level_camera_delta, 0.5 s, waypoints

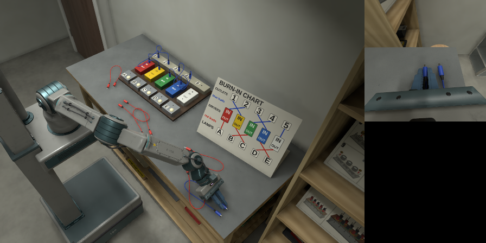R 159 1147 543, 57 64 -52, -68 1 -73, 11. Base. Camera 1164, -1 75 66, 100 1 0

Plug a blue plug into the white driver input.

R496470512503500503489 B500500500
